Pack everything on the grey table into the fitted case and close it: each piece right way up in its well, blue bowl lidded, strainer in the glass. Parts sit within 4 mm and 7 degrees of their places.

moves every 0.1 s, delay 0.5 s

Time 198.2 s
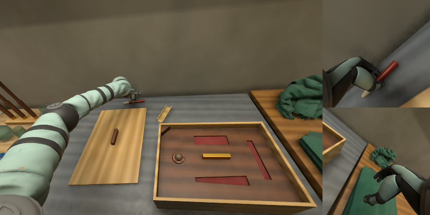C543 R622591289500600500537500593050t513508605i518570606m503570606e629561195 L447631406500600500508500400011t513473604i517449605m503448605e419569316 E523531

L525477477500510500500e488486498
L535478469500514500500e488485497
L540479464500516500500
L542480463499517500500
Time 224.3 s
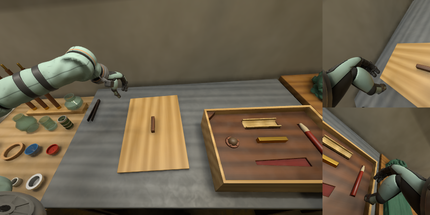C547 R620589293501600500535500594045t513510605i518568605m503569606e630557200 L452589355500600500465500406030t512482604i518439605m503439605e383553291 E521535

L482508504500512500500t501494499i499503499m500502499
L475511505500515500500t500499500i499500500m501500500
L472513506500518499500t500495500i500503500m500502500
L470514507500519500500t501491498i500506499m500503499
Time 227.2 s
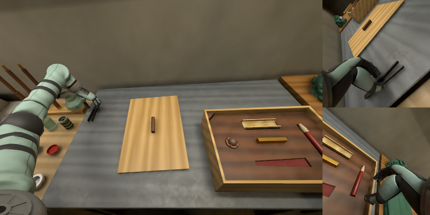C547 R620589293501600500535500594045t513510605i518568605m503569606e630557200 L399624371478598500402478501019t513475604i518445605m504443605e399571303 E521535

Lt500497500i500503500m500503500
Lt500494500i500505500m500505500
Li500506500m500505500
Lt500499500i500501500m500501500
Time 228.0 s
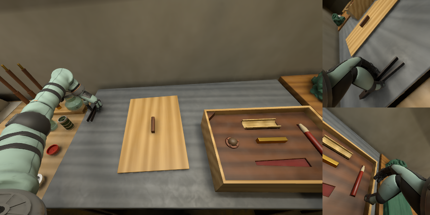C547 R620589293501600500535500594045t513510605i518568605m503569606e630557200 L398628371477597501403477500015t513475605i518447606m504447606e400573304 E521535

L500484499t501486496i499510497m500506498
L500475499500500499500
L501467498500501498500
L500459498500500497500
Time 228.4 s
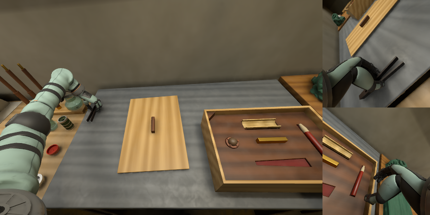C547 R620589293501600500535500594045t513510605i518568605m503569606e630557200 L398627371477597501403477501013t513473604i518448605m503447605e400573303 E521535

L500454498500500496500
L500455498500500496500
L500460499500500497500
L500470498
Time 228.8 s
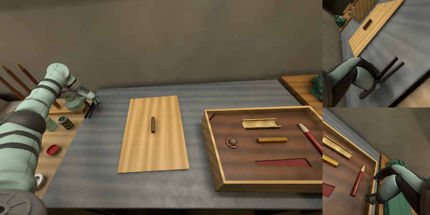C547 R620589293501600500535500594045t513510605i518568605m503569606e630557199 L398618371478598501402478501013t513473605i517448606m503448605e398569303 E521535

L500480498
L500490498
L500496499
hold
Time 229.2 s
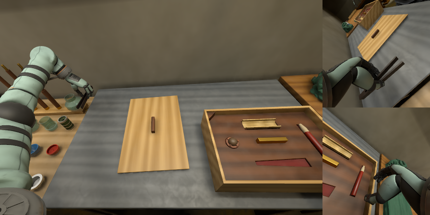C547 R620589293501600500535500594045t513510605i518568605m503569606e630557200 L398598371483599501401483501013t513473605i517448606m503448605e396561304 E521535

hold
L501498498
hold
B499497502
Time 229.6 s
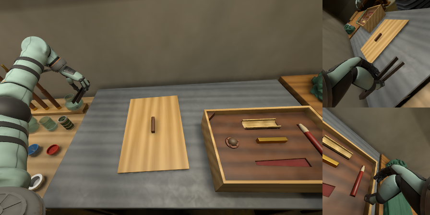C547 R620589293501600500535500594045t513510605i518568605m503569606e630557200 L398594371484599501401484501013t513473605i517448606m503448605e396558304 E521535

B495486510
L501497497500500500500 B489472520
B485461529
B483453535
B481449537
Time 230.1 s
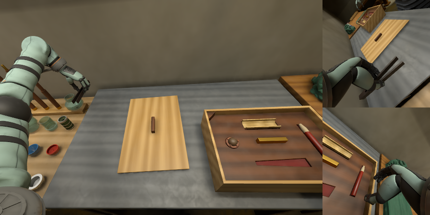C547 R620589293501600500535500594045t513510605i518568605m503569606e631557199 L399594371484599501401484501013t513473605i517448606m503448605e397558303 E521535

B482452535
B485459530
B489470522
B494485512
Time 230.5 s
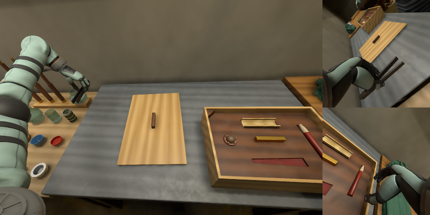C547 R621589292501600500535500594045t513510605i518568605m503569606e633556198 L399594371484599500401484501013t513473605i517448606m503448605e397558300 E521535

hold
hold
hold
hold
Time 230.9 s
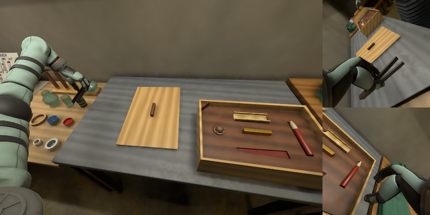C547 R620590294500600500535500594045t513510605i518568605m503569606e629557201 L398594372483599501401483501013t513473605i517448606m503448605e395558306 E521535

hold
hold
hold
hold
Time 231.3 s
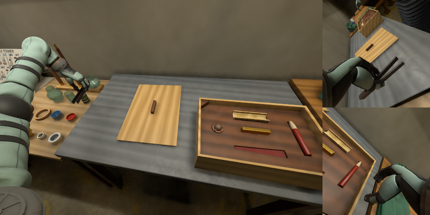C547 R620589293501600499535500594045t513510605i518568605m503569606e631557199 L399595371484599500401484501013t513473605i517448606m503448605e397558304 E521535

hold
hold
E490500
E465499
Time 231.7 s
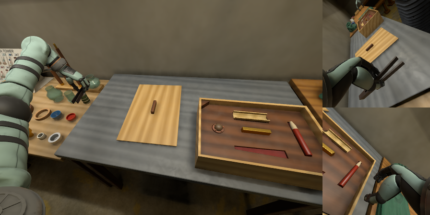C547 R620589293501600500535500594045t513510605i518568605m503569606e630557200 L398594371484599501401484501013t513473605i517448606m503448605e396558304 E521535

E432497
E403496
E388495
E393495
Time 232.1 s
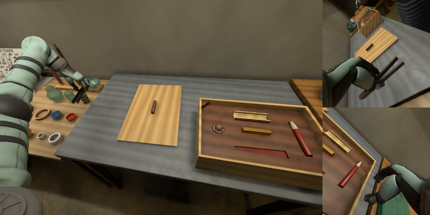C547 R620589293501600500535500594045t513510605i518568605m503569606e630557200 L398594371484599500401484501013t513473605i517448606m503448605e396558304 E521535

E417496
E451498
hold
hold
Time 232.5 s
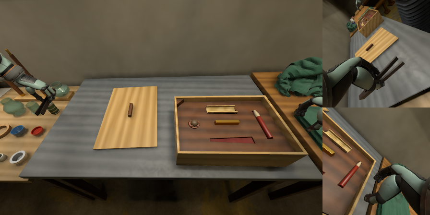C548 R596589325501600500506500600045t513510605i518568605m503569606e633557239 L361594335484599496405484472013t513473605i517448606m503448605e379558270 E504534

hold
hold
hold
hold
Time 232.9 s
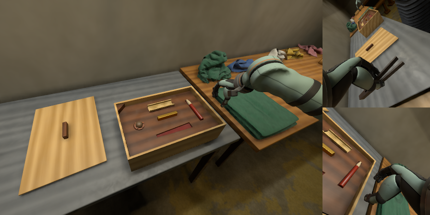C546 R558589351501600500473500596045t513510605i518568605m503569606e622557282 L334595283487599491420484442013t513473605i517448606m503448605e371558228 E484533

L508498501500498500500
L516498503500497500500
L522498504500496500500
L527499505500494500500
L532498507500493500500
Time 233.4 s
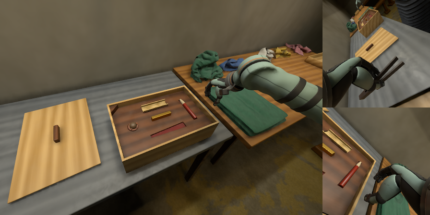C546 R557589352501600500472500596045t513510605i518568605m503569606e621557283 L333595281487599491421484441013t513473605i517448606m503448605e371558226 E483533

L538498508501492499500
L545499510501490499500
L551499511500489499500
L554498513500489499500
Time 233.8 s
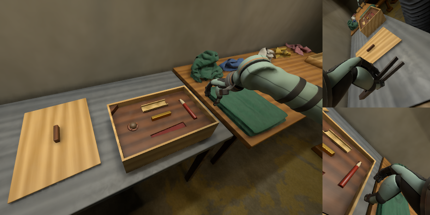C546 R557589352501600500471500596045t513510605i518568605m503569606e621557283 L342595283487598489425483436013t513473605i517448606m503448605e370561217 E483533

L557499514501488498500
L558499514501487498500
L558499513500487499500e501504511
L558498514500488499500e502507519
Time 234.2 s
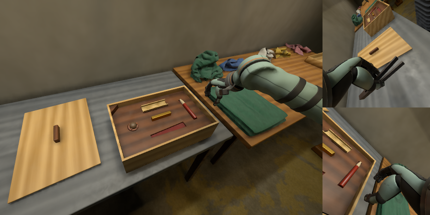C546 R557589352501600500472500596045t513510605i518568605m503569606e621557283 L361595288488598487435482426013t513473605i517448606m503448605e369561209 E483533

L558498514501488499500e503507524
L557499514501488499500e505507530
L558499514501488499500e507508535
L558498514501487500500e511508542
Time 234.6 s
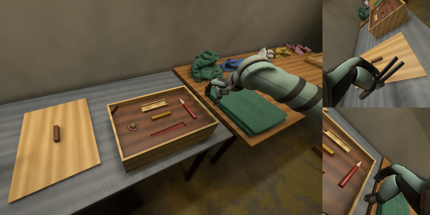C546 R557589352501600500472500596045t513510605i518568605m503569606e621557284 L386595294491599485451483415013t513473605i517448606m503448605e369561210 E483533

L558498514500487500500
L558498514501488499500
L557498513501488500500
L556498513501488500500e530501551
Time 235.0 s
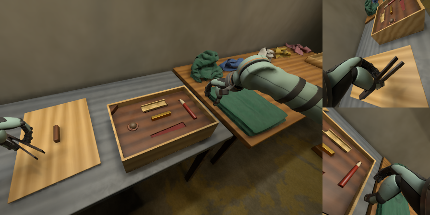C546 R557589352501600500472500596045t513510605i518568605m503569606e621557283 L411596301494599485467483407013t513473605i517448606m503448605e371563223 E483533

L557498514501488499500e535500550
L557499513500487499500e539496548
L556499513500487500500e544492545
L556498513501488500500e548490541
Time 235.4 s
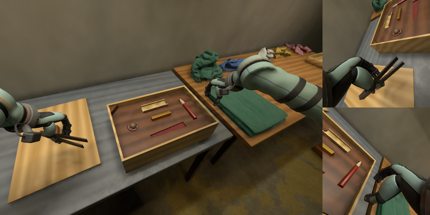C546 R557589352501600500472500596045t513510605i518568605m503569606e621557283 L437596307497599484486483402013t513473605i517448606m503448605e379564244 E483533

L556498513501488499500e551490536
L556500513501487499500e554491531
L556502513501487499500e557492526
L555505512501488499500e559496519
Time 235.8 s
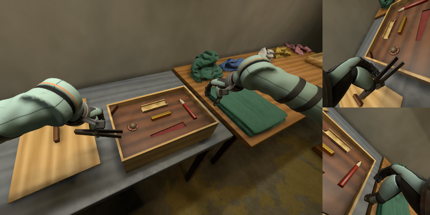C546 R557590352501600500472500596045t513510605i518568605m503569606e621557283 L462596314500599483505483402013t513473605i517448606m503448605e397562266 E483533

L554509512501488499500e560500513
L550512511501489499500e558503507
L544514510501490499500e553507502
L530514507501493499500
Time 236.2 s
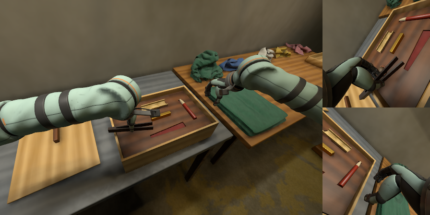C546 R556589352501600500472500596045t513510605i518568605m503569606e621557283 L487596320503599484524484404013t513473605i517448606m503448605e421556280 E483533

L517513503501496499500
L507507501
hold
hold
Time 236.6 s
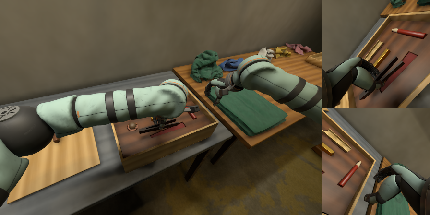C546 R556590352501600500472500596045t513510605i518568605m503569606e620557283 L510602326505599485540484410013t513473605i517448606m503448605e446556284 E483533

hold
hold
hold
L498498498
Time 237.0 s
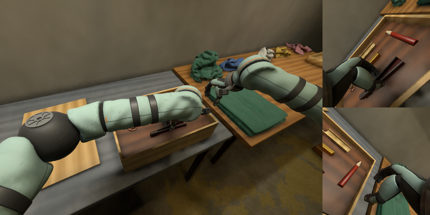C546 R556590352501600500472500596045t513510605i518568605m503569606e620557283 L515606327506599486543485411013t513473605i517448606m503448605e452558283 E483533

hold
hold
hold
L499501499501499500500
L499503500
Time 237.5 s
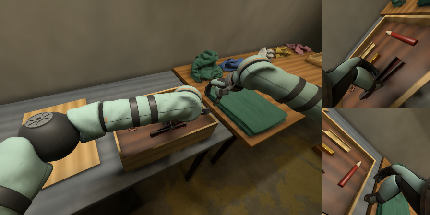C546 R556590352501600500472500596045t513510605i518568605m503569606e620557283 L514606327506599486543485411013t513473605i517448606m503448605e452559283 E483533

L500503500501499499500
L500503499
L499502499500500500500
hold
hold
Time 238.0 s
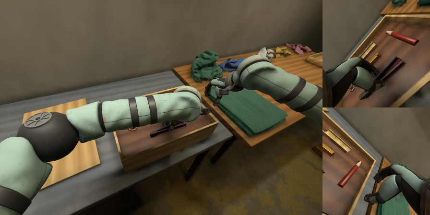C546 R556590352501600500472500596045t513510605i518568605m503569606e620557283 L514607327507599487544485411013t513473605i517448606m503448605e452559283 E483533

R507495504 Lt501489497i500507498m500504499
R516490511 Lt500496499i500503499m500501499
R525486517 Lt500501500i500499500m500499500
R531483522 Lt500501500i500498500m500499500
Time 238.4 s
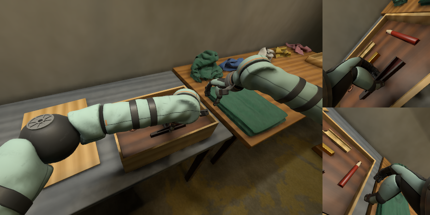C546 R556590352501600500472500596045t513510605i518568605m503569606e620557283 L514608328507599487544485411013t513473605i517448605m503448605e452560283 E483533

R532483523500500500500 Lt500501500i500497500m500498500
R530483521 Lt500501500i500496500m500497500
R523486516 Lt500504499i500494500m500495500
R515491510 Lm500494500
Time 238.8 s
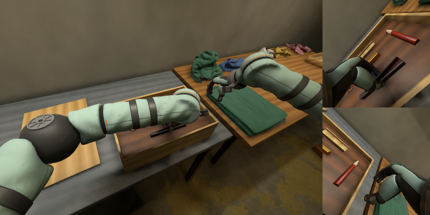C546 R561587355501600500471500596045t513510605i518568605m503569606e621555282 L514608328507599487544485411014t512475605i518448605m503448605e452560283 E483533

R507495504 Lt500502500i500494501
R501497500 Li500494501m500496500
Lm500497501
L498498499t501501500i500493501m500496501
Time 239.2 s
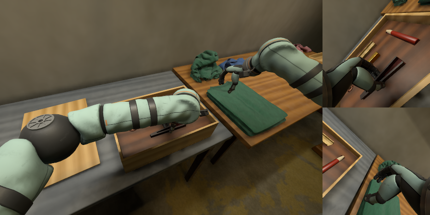C546 R575580366500600500471500596045t513510605i518568605m503569606e620554283 L514609328507599487544485411018t512477605i518447605m503446605e452560283 E483533

L496489499501501500500m500497501
L492481498501503500500t500503500i500493501m500496501
L481480498502507500500t500502500i500499500m501500500
L470484497502511500500i500502500
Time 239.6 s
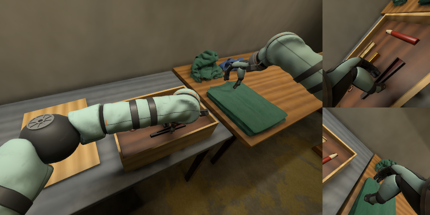C546 R578579368500600500471500596045t513510605i518568605m503569606e620554284 L514608328507599487544485411025t512480605i517443605m503441605e452560283 E483533

L457489497502516499500i500503499m500502499
L447492498502520498500
L443493498502521499500i500501500
L443494498502521499500
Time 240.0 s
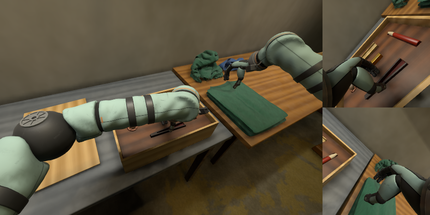C546 R578579368500600500471500596045t513510605i518568605m503569606e620554283 L512604328507599488541487410032t513481605i518436606m503437606e446557284 E483533

L444494498502522499500
L443494498502522499500
L445496498502521499500
L447498498502520499500e464513467
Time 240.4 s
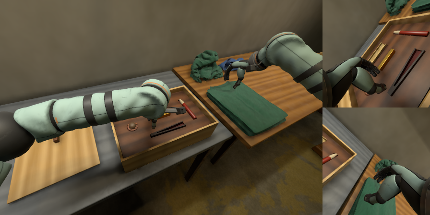C546 R578579368500600500471500596045t513510605i518568605m503569606e620554283 L492599327506599491516490402030t513482605i518439605m504439605e420561279 E483533

L449503498502519500500
L451509498502519500500
L453512498502518500500
L454514498502517500500
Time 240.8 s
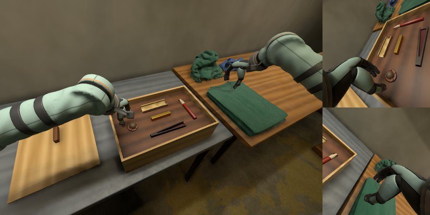C546 R578579368500600500471500596045t513510605i518568605m503569606e621554283 L467597327504600493482494402030t513482605i517439606m503439605e397566265 E483533

L455515498502517500500
L454516498502518500500
L452516498502519501500
L451516498502519501500
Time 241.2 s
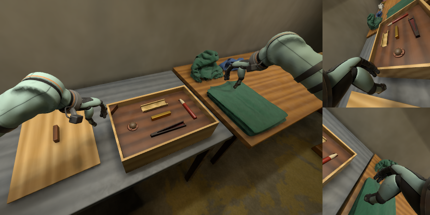C546 R578579368500600500471500596045t513510605i518568605m503569606e621554283 L442601326503600495452497413030t513482605i517439606m503439605e385571251 E483533

L453516498502518501500
L457515498502517501500
L468512498501513501500
L479508498501509502500
